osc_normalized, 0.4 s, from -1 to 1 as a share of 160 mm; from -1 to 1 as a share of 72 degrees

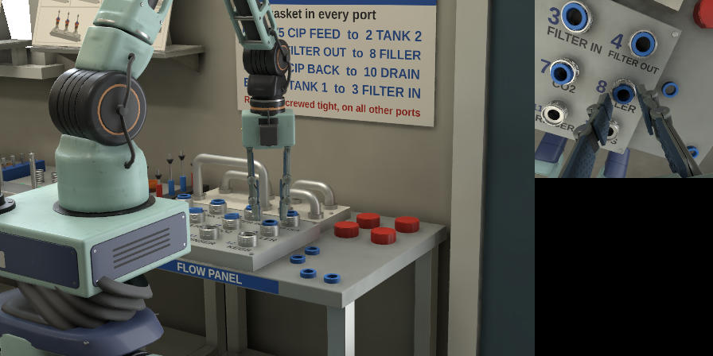R 438 -19 81, -1 0 -100, 58 -81 0, 36. Base. Camera -890 -911 527, 81 54 -24, 55 -83 -2

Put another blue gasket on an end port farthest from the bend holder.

[0.090, -0.351, -0.011, 0.002, -0.003, 0.233, 0.44, 0.000, 0.000, 0.000]
